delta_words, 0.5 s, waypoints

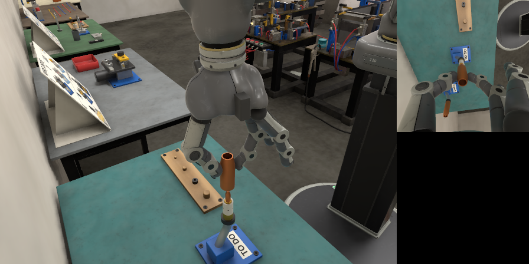R 32 311 373, 4 100 2, 94 -4 34, 19, tips 0 -23 175, 30 99 175, 0 19 177, -30 94 176. Camera 561, -3 55 83, 100 6 0

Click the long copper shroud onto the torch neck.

R right 1 down 24 near 1 tipaway 0 close 15t500522491i500500500m500467484r500500500
